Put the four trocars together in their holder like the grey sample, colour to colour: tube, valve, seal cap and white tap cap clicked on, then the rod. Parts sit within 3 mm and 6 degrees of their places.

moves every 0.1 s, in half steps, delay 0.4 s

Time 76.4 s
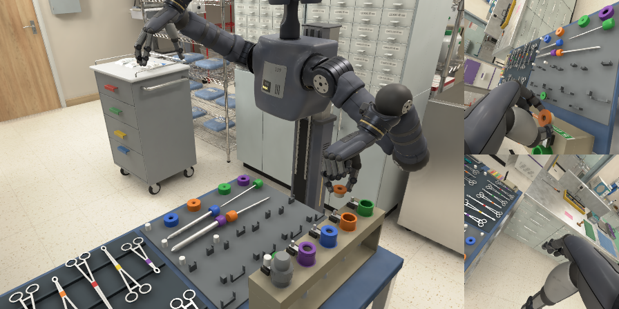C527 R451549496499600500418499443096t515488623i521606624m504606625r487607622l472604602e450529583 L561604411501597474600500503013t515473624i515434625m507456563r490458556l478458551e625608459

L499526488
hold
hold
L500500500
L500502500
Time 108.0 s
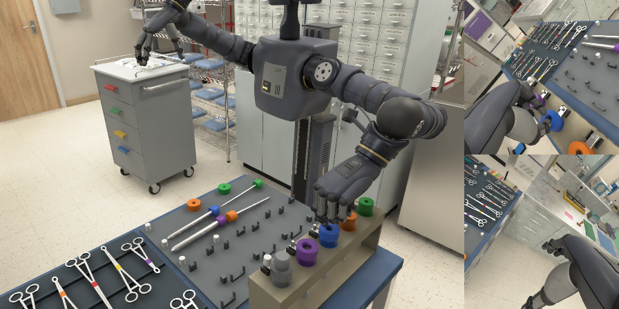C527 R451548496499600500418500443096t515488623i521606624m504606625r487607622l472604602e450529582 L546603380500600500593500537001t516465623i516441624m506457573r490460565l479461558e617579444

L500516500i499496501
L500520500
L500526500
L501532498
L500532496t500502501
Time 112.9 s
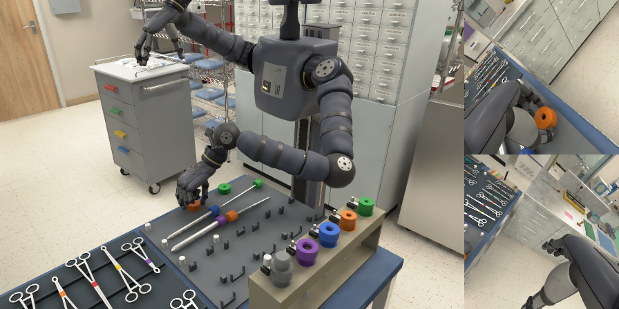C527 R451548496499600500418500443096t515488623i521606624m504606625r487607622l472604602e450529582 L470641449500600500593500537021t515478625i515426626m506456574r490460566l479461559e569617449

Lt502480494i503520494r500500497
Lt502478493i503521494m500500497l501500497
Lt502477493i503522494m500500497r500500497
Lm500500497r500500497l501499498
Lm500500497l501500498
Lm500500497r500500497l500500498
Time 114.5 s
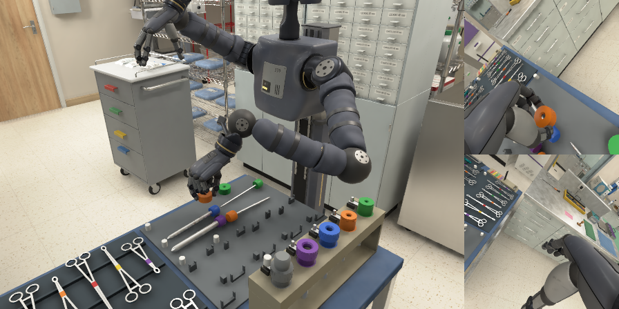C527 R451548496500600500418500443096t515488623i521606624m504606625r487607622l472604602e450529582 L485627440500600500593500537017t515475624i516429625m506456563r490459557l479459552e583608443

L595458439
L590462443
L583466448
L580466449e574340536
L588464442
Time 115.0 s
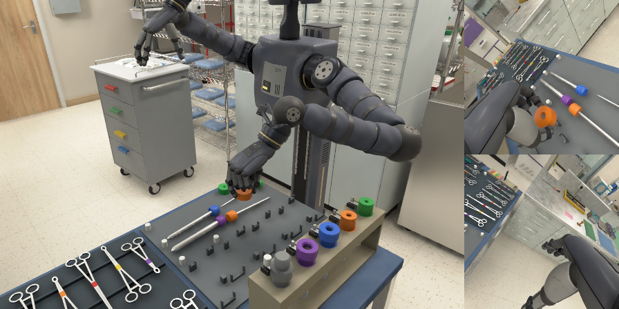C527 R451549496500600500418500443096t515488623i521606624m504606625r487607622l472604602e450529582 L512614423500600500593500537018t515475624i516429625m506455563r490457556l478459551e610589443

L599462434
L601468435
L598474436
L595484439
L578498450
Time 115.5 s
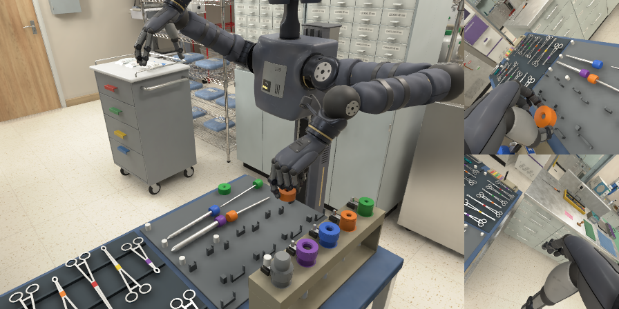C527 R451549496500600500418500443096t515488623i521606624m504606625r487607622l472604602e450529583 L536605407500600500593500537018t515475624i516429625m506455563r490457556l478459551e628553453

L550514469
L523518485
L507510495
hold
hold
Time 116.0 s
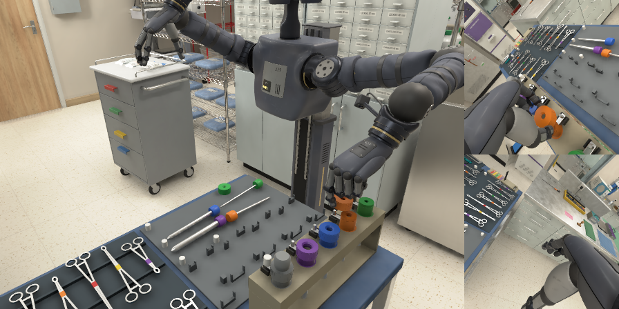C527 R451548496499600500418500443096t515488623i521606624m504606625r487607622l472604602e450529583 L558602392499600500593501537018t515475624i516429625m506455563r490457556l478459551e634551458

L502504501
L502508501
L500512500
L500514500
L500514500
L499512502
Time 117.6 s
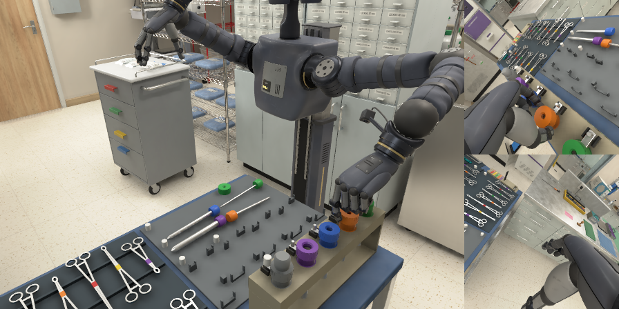C527 R451549496499600500418500443096t515488623i521606624m504606625r487607622l472604602e450529583 L560608392500600500593500537022t515478625i516426625m506455563r490457556l478459551e634552458

L500486500t500487500i500512500
L497490501i500512500
L497494501t500497499i500503499
Lt501491498i501509498m500500499r500499499l500500499
L498500499t500499499i500503499m500499500r500499500l500501500
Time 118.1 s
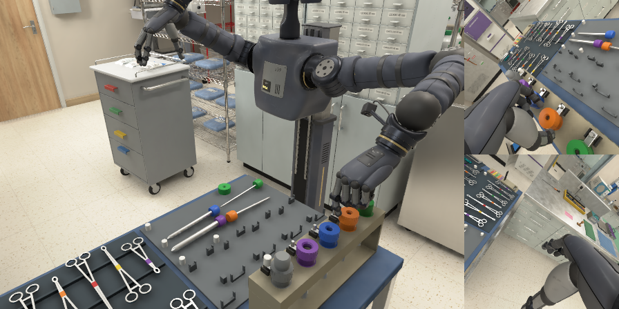C527 R451548496499600500418500443096t515488623i521606624m504606625r487607622l472604602e450529583 L560604392500600500593500537023t515479625i515426626m506457572r490460563l479460557e634551458

L498502499t501491498i501510498m500500498r500500498l500500499
Lt501487496i502514496m500500497r500500497l500500497
L499502502t501483494i502517494l501500497
Lt499505502i498494502m500500502r500500502l500500501
Lt499506503i498493503m500500501r500500501l500500501
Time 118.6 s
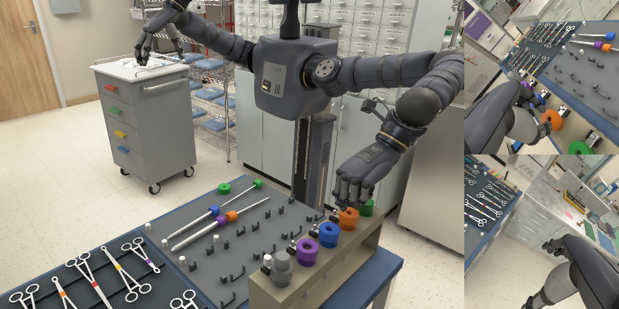C527 R451548496499600500418500443096t515488623i521606624m504606625r487607622l472604602e450529583 L559603392500600500593500537005t516467623i516438624m506456574r490459566l479461559e634551458

Lt499510503i498491503m500500502r500500502l500500503
Lm500500501r500500501
L500502500
L500506500
L500512500
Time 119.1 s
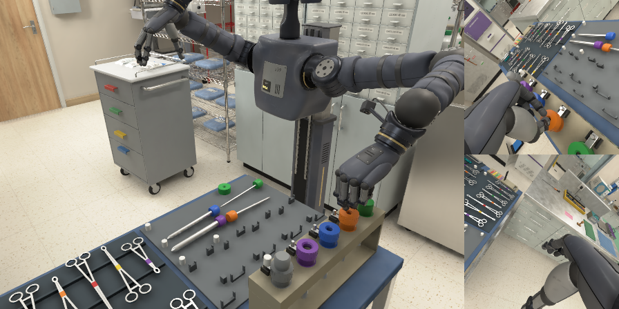C527 R451548496499600500418500443096t515488623i521606624m504606625r487607622l472604602e450529583 L559603392500600500593500537000t515464623i516441624m506457573r490460565l478461558e634551458

L500518500
L500524500
L500532500501500498500i500499501
L500534500
Lt501497500i500501500
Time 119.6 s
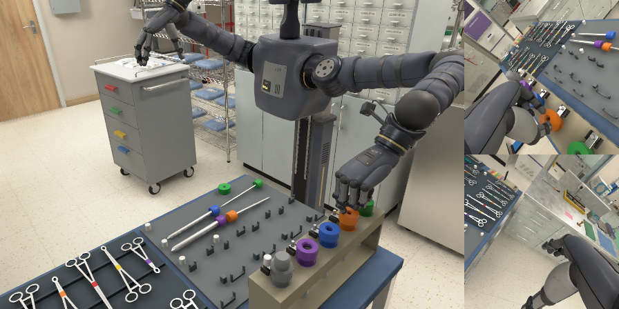C527 R451548496499600500418500443096t515488623i521606624m504606625r487607622l472604602e450529583 L559604392500600500593501537006t515469624i515439625m506457574r490460566l479461560e634552458

Lt501492498i501506498m500500498r500500498l500500498
Lt501490498i501508498m500500497r500500497l501500497
Lt501492498i501507498m500500497
Lm500500497r500500497l501499497
Lt502496500i500499500m500500497r500500497
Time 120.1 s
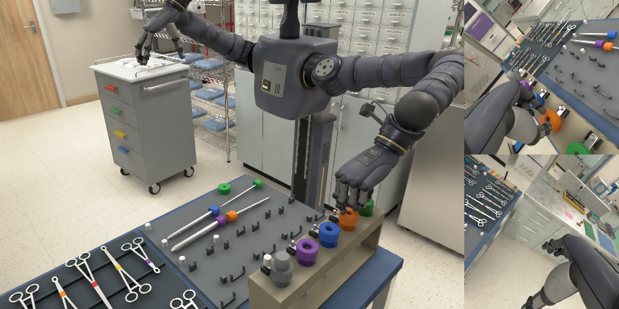C527 R451548497499600500418499443096t515488623i521606624m504606625r487607622l472604602e450529583 L559605392499600499593502537006t514469624i515439625m507457574r490460565l479461559e634552458

L491520495t501498500r500500498l500500499
L491498495t501501501i499495501m500500501r500500501l500500501
L486482506502502501500t501504501i499492502
L474466525499504502500t501505501i499492502m500499504r500500502l500500502
L459472553499506502500t500511501i499488501m500500502r500500502
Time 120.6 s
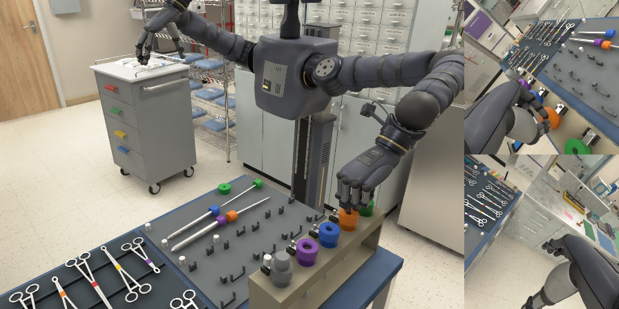C527 R452548497499600500418499443096t515488623i521606624m504606625r487607622l472604602e450529582 L560605392501600499593500537000t514465623i517445623m507456569r490460561l479460555e634552458

L438498581500508500500t500516500i499484500m500500502l500500502e497480505
L421518592500508500500t500514500m499500502r500500502
L416530592500508500500r500500502l500500502
L417532590502508501500m500500501
L421532592502508501500
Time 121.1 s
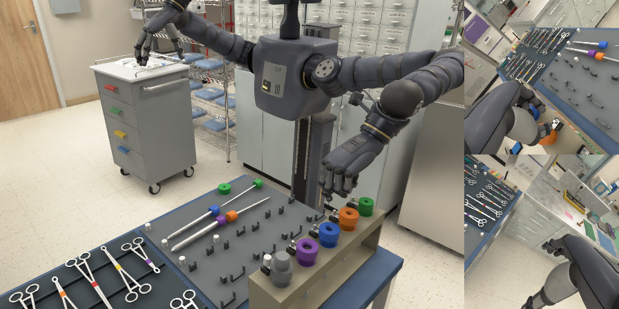C527 R451548496499600500418499443096t515488623i521606624m504606625r487607622l472604602e450529583 L550601403500600500594500533016t515475624i515431625m507456573r491460564l479461558e633549459

L424532591499506502500
L425534589499506502500
L429534580502506501500
L441530566e447662459
L447526558500502500500e438644472
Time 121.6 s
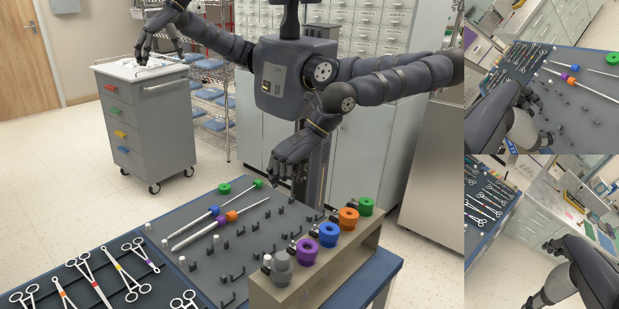C527 R451548496499600500418499443096t515488623i521606624m504606625r487607622l472604602e450529582 L528610428501600500597499526030t515484624i515423625m506456574r491460566l479461559e628553453

L441526566500504500500
L431532581500504500500
L424540587500504500500
L425542585
L436540575
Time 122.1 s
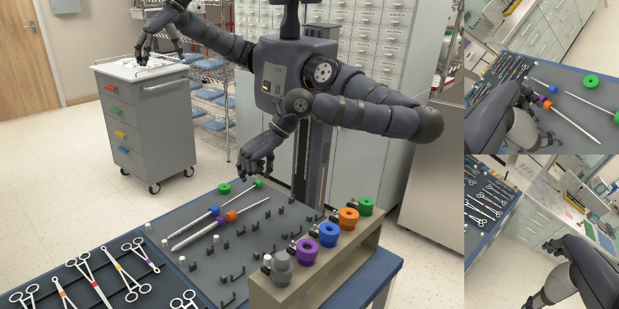C527 R451548495499600500418499443096t515488623i521606624m504606625r487607622l472604602e450529582 L511618447500600500597500522030t515484624i515423625m506456574r491460566l479461559e611589443

L456534554
L475526530
L492514512
hold
hold
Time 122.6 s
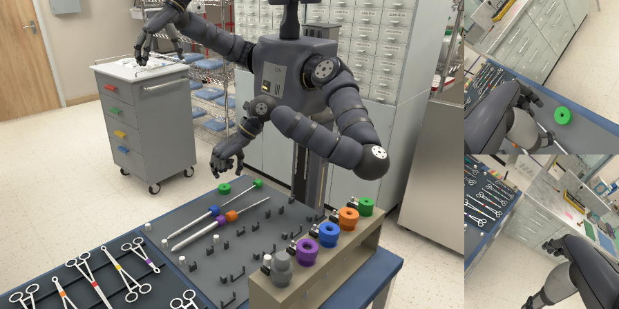C527 R451549496499600500418500443096t515488623i521606624m504606625r487607622l472604602e450529582 L493628468501600500598499521030t515484624i515423625m506456574r491460566l479461559e586610444

hold
hold
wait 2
L501500498
hold
hold
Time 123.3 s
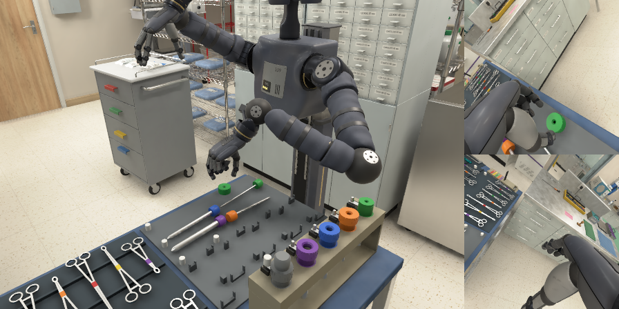C527 R451548496499600500418500443096t515488623i521606624m504606625r487607622l472604602e450529582 L492630469500600500598500521030t515484624i515423625m506456574r491460566l479461559e584611445

L500516500
L499536502
L499544502
L502540501
L502530501
L500518500t500495500i500504500
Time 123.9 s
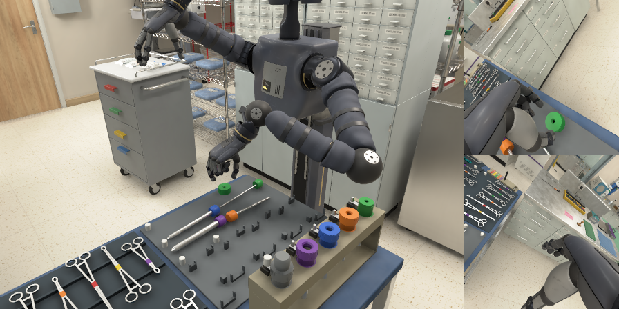C527 R451549496499600500418500443096t515488623i521606624m504606625r487607622l472604602e450529582 L492634469500600501598500521030t515484624i515423625m506456574r491460566l479461559e586613446

L500508500497500501500t500494500
L500504500i500504500
Lt500496500i500504500
Lt500497500i500504500
Lt500501500i500501500
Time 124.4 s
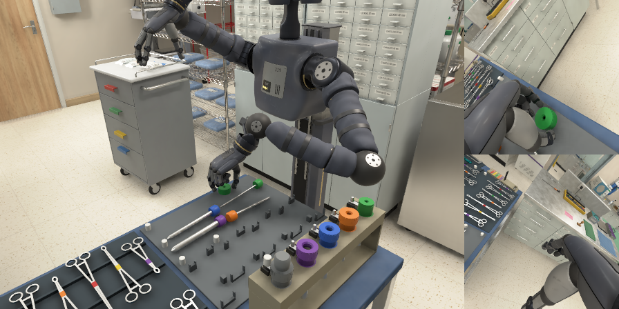C527 R451548496499600500418500443096t515488623i521606624m504606625r487607622l472604602e450529582 L492641469500600500598500521025t515481624i515425625m506456574r491460566l479461559e588615447

Lt500494499i501506499m500500499l500500499
Lt501485497i502514497m500500497r500500497l500500497
Lt502478495i503520495l501500497
Lt502480495m500500497
Lt501479494i502521494m500500497r500500497l501499498
Lm500500497l500500498
Lm500500497r499500497l500500498
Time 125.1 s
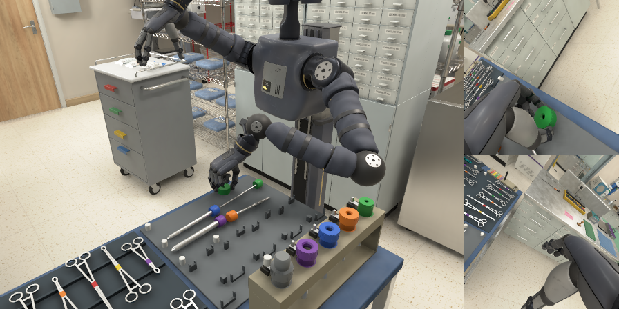C527 R451549496499600500418500443096t515488623i521606624m504606625r487607622l472604602e450529582 L492641469500600499598500521019t515477624i515429625m507456572r491460564l479461557e589615448

L500496500m500500497r499500497l500500498
L505476496
L515454488m500500497r500499497l500499498
L543442466
L569442445
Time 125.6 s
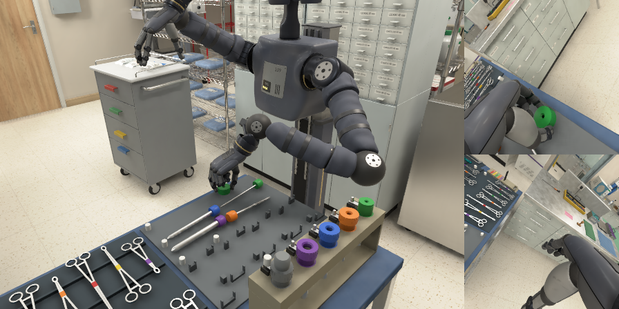C527 R451549496499600500418500443096t515488623i521606624m504606625r487607622l472604602e450529582 L492641469500600499598500521018t515476624i514429625m507456567r490460560l479460554e588615447

L583444435t501480495m500499498r500499499l500499499
L585450431
L574458439
L562464449501498498500r500499499l500500499
L558468453e564328533
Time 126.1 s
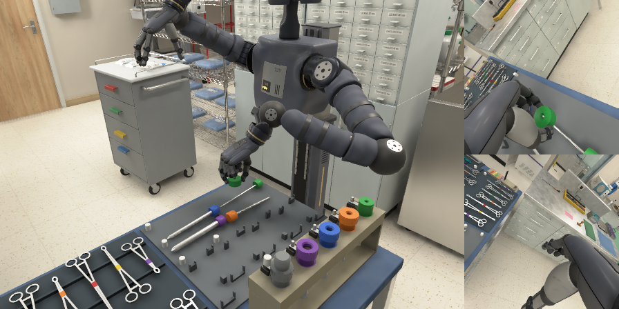C527 R451549496500600500418500443096t515488623i521606624m504606625r487607622l472604602e450529582 L505627458500600499598500521018t515476624i514429625m507456564r490459557l478459552e605599443

L569464445500496500500e558326557
L583458430499492502500e558360575
L590456425500492500500e552410574
L590458425500492500500
L590462427500494500500
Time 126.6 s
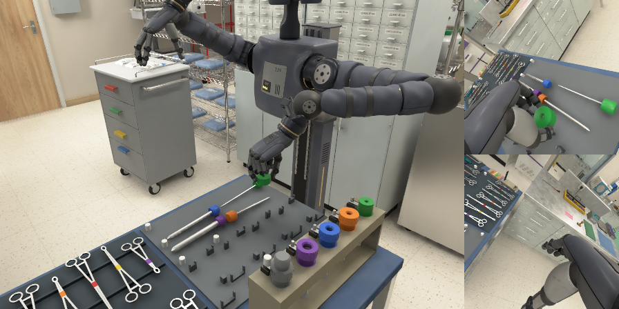C527 R451549496500600500418500443096t515488623i521606624m504606625r487607622l472604602e450529583 L524617443501600500598500522019t515476624i514429625m507455563r490458556l478459551e627555451

L590464427501494498500
L590468427501492498500
L590472427500492500500
L588478431500492500500
L580488436499492497500
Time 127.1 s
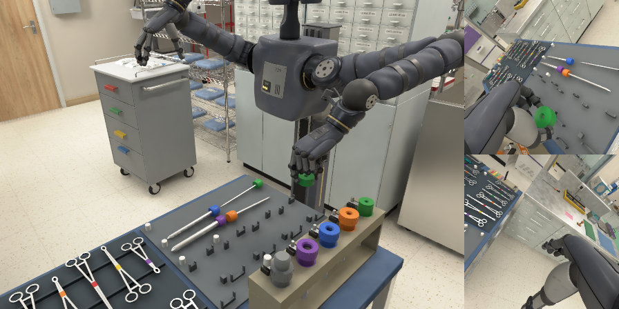C527 R451549496500600500418500443096t515488623i521606624m504606625r487607622l472604602e450529582 L549605422500600499596500529019t515476624i514429625m507455563r490458556l478459551e639543468

L556506452499494497500
L532518474
L513514489500498500500
hold
L499500502
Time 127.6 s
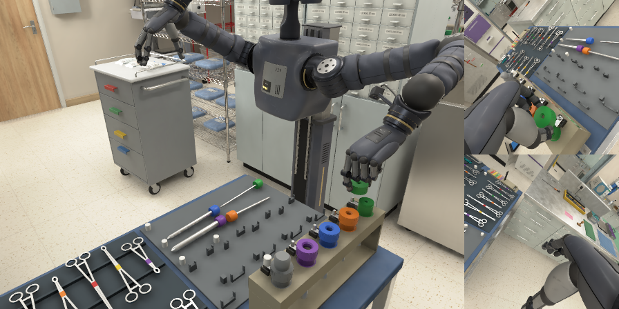C527 R451548496499600500418500443096t515488623i521606624m504606625r487607622l472604602e450529582 L571601405500600500593501536019t515476624i514429625m507455563r490458556l478459551e644546472

L499500502499500497500
hold
hold
L499506502
L499512502502500501500
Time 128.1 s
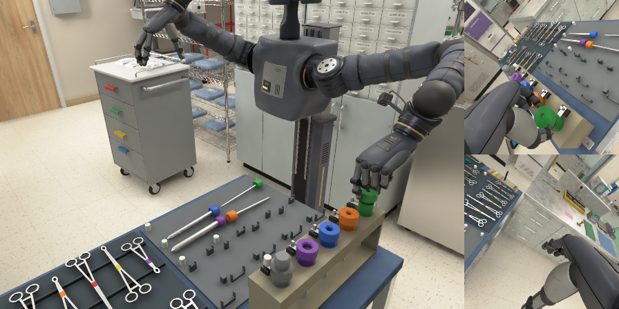C527 R451548496499600500418500443096t515488623i521606624m504606625r487607622l472604602e450529582 L573603403500600499593500537019t515476624i514429625m507455563r490458556l478459551e644547472

L499514502
L500514500
L500514500
L500514500
L499512502
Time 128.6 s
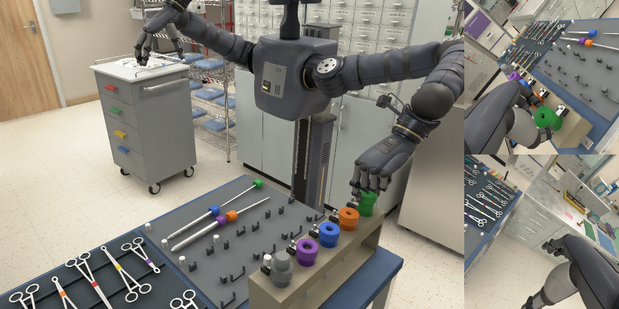C527 R451548496499600500418500443096t515488623i521606624m504606625r487607622l472604602e450529582 L572605403500600500593500537019t515476624i514429625m507455563r490458556l478459551e644547472

L499508502t500485496i503516496r500499500
L500502500t500495499i501505499
L500500500t500501500i500499500r500501500
Lt500502500i499498500r500501500
L500498500t501503500i500497500
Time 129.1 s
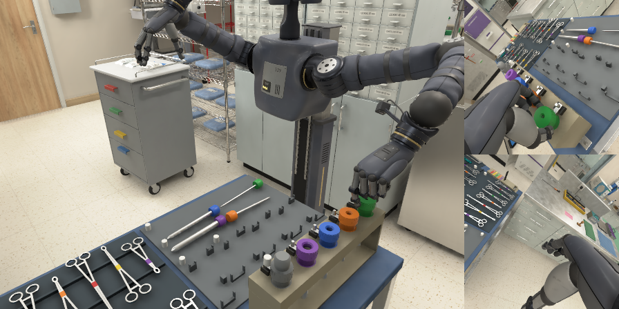C527 R451548496499600500418500443096t515488623i521606624m504606625r487607622l472604602e450529582 L572609403500600500593500537019t515476624i514429625m507455563r490458556l478459551e644548471

L500490500t500503500i500496500e499494502
L500480500i500497500e500490504
L502478501t500503500i500499500m500501504r500500503l500501503e500492504
L500482500t500495500i501504500m500501512r500502510l501502509
L500486500t500488500i501511500
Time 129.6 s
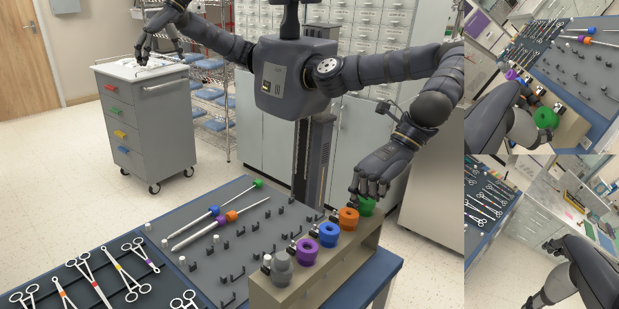C527 R451549496499600500418500443096t515488623i521606624m504606625r487607622l472604602e450529582 L572608403500600500593500537024t515479624i514425625m507455563r490458556l478459551e644547471

L500490500i501511500l501501506
L500494500t500496500i500510500
Lt500497500i500504500
L497500501t500501500i500499500
L497502501t501494499i501504499m500500499r500499499l500500499
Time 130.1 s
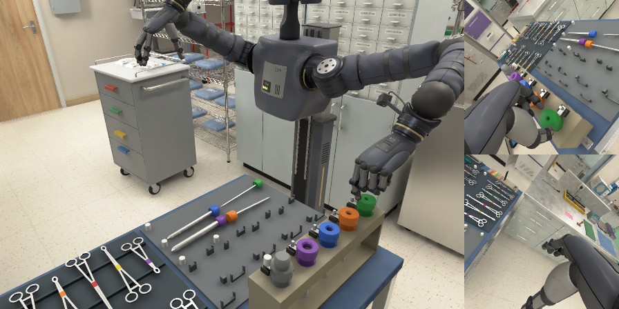C527 R451549496499600500418500443096t515488623i521606624m504606625r487607622l472604602e450529582 L572603403500600500593500537012t515472624i515432625m507456574r490460566l479461559e644546472

Lt500498500i500502500m499500500r500499500l500500499
L500502500t501494499i501506499m500500499
Lt501488496i502512496m500500497r500500497l500500498
Lt500498500i500501500m500501500r499500500l500500501
Lt499505501i499495502m500500501
